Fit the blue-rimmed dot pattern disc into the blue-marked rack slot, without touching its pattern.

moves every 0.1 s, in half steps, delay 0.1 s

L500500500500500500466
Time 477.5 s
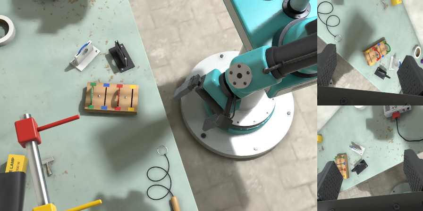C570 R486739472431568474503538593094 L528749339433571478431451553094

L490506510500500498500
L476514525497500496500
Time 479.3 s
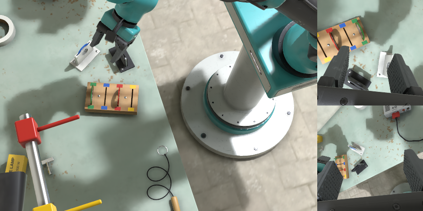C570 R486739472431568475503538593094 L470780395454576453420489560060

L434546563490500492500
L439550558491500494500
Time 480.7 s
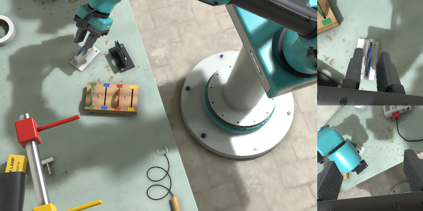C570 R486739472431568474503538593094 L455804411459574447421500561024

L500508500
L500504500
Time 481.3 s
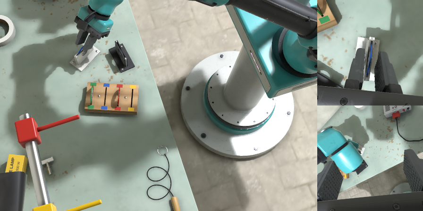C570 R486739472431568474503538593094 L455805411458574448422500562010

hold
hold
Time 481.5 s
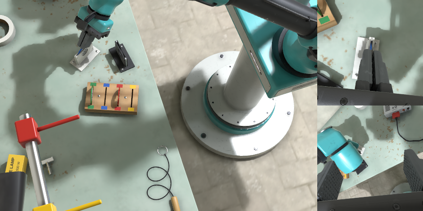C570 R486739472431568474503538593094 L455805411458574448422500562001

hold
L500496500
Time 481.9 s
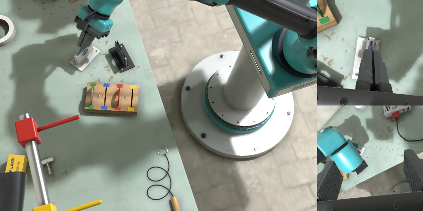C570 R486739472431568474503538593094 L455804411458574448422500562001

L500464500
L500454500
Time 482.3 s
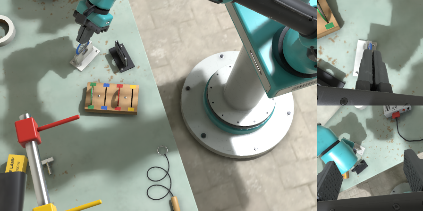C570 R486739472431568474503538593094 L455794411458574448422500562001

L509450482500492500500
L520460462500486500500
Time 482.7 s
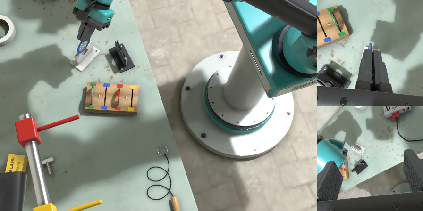C570 R486739472431568474503538593094 L459786404464575444415499553001

L536498431500464498500
L533500435500464500500
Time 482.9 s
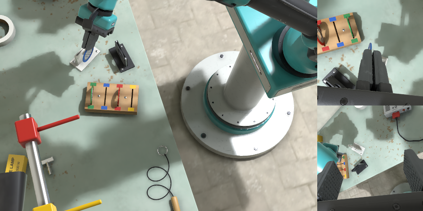C570 R486739472431568474503538593094 L463786396472575440409500541001

L531502437500466500500
L535504435500464500500
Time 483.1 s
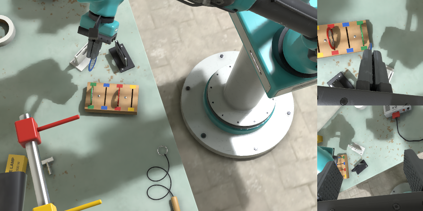C570 R486739472431568474503538592094 L467786389480575437405500530001

L537512434500464500500
L529528446500470500500
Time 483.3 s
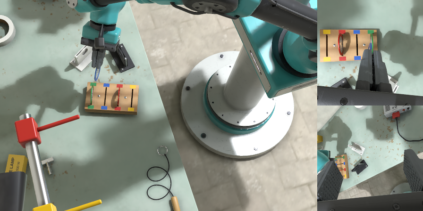C570 R486739472431568474503538593094 L471787382489575435401500516001

L515548469500480500500
L506554487500488498500
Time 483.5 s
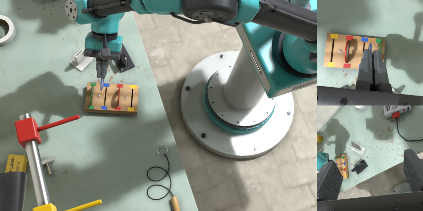C570 R486739472431568474503538593094 L472792378494575434400499508001

L504546497500494498500
L500530500
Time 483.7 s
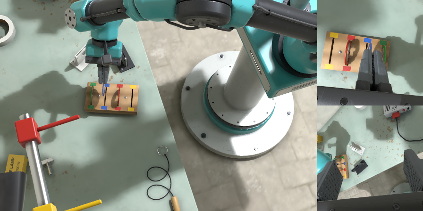C570 R486739472431568474503538593094 L473797378497575434400500506001

hold
hold
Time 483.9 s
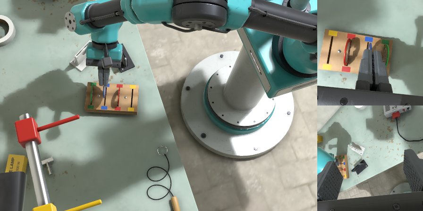C570 R486739472431568474503538593094 L473799378497575434400500505001

hold
hold
L501504496
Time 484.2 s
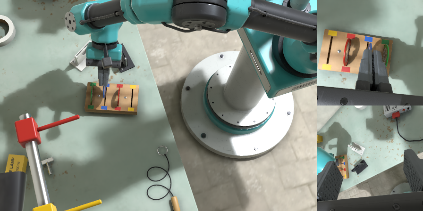C570 R486739472431568474503538593094 L472798378497575434400500506001

L503510491
L500512490
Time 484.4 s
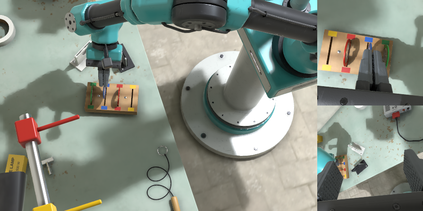C570 R486739472431568474503538593094 L473799377497575434400500506001

L499510492
L499510496
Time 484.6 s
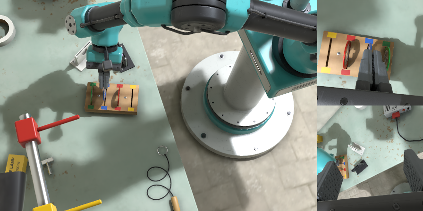C570 R486739472431568474503538593094 L473800376497575434400500506001

L502510498
L502510498
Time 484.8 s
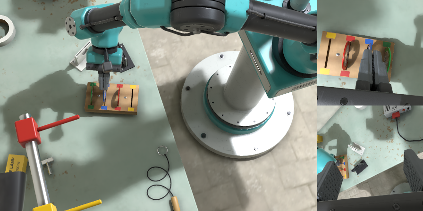C570 R486739472431568474503538593094 L473801376497575434400500506001

L500508500
L500506500
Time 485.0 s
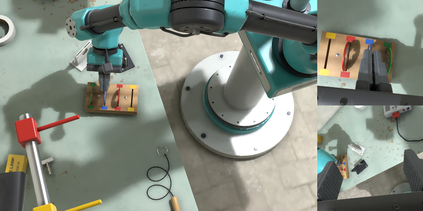C570 R486739472431568474503538593094 L473802376497575434400500506001

hold
L500500500
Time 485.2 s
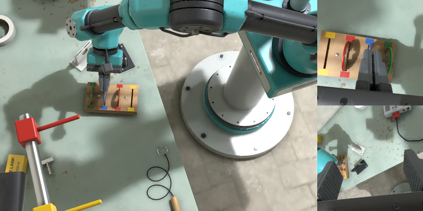C570 R486739472431568474503538593094 L473803376497575434400500506001

hold
L500500500
L500508500
L500516500
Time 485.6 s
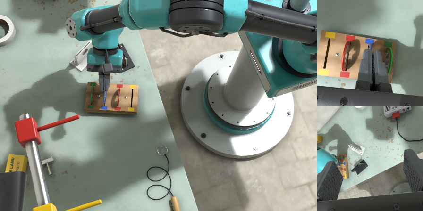C570 R486739472431568474503538593094 L473803376496575434400500506001

L500516500
L500510500500500500515
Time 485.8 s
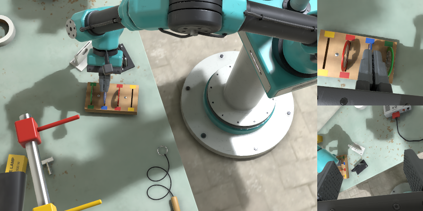C570 R486739472431568474503538593094 L473805376497575434400500506001

hold
hold
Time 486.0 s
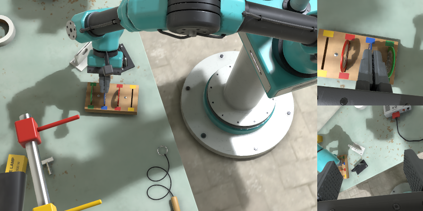C570 R486739472431568474503538593094 L473806376497575434400500506007

hold
L500498502500500500506
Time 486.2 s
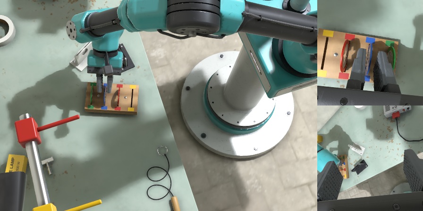C570 R486739472431568474503538593094 L473806376497575434400500506016

L499484506
L501468514500500500528
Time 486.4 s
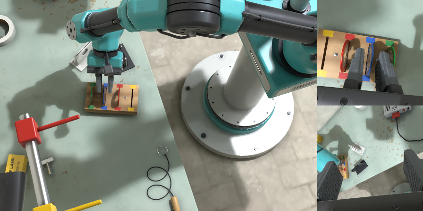C570 R486739472431568474503538593094 L473805376497575434400500506022

L501450526
L500440535
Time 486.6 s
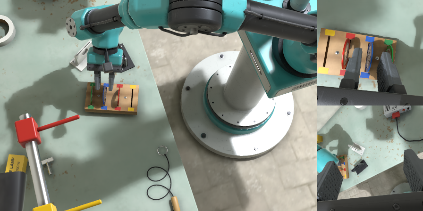C570 R486739472431568474503538593094 L473801378497575434400500506035

L502430546
L501426553
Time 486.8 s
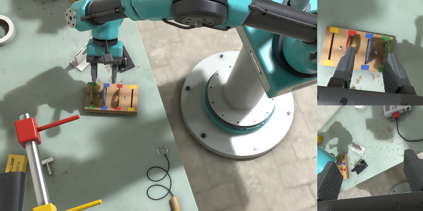C570 R486739472431568474503538593094 L473794382496575434400500506050

L501432549
L500450536
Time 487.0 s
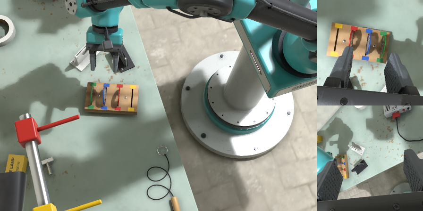C570 R486739472431568474503538593094 L473786388496575434400500506050

L502474520
L499490508
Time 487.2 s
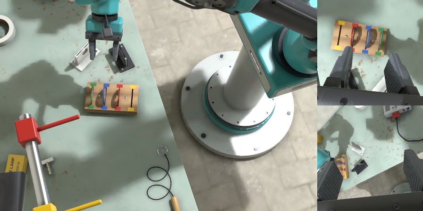C570 R486739472431568474503538593094 L474781392496575434400500506050

hold
hold
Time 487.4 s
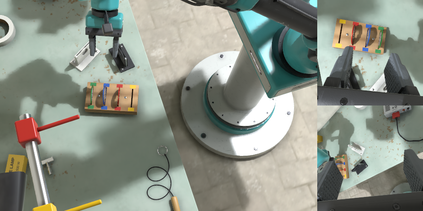C570 R486739472431568474503538593094 L474781392497575434400500506050

hold
hold
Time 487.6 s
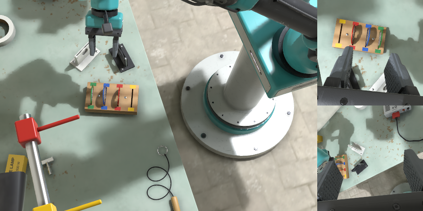C570 R486739472431568474503538593094 L474781392497575434400500506050

hold
hold
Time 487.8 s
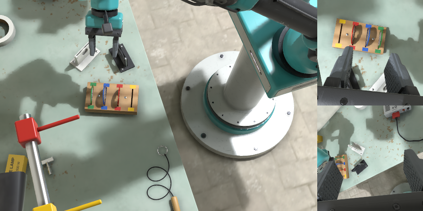C570 R486739472431568474503538593094 L474781392497575434400500506050

hold
hold
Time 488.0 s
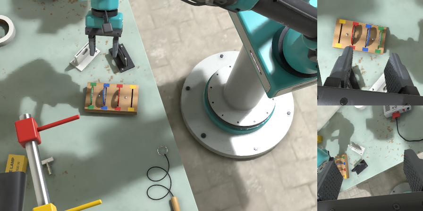C570 R486739472431568474503538593094 L474781392497575434400500506050

hold
hold
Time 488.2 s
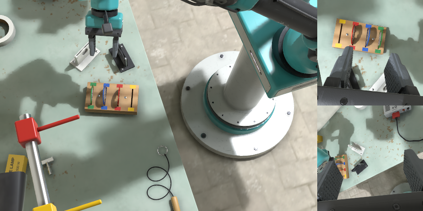C570 R486739472431568474503538593094 L474781392497575434400500506050

done
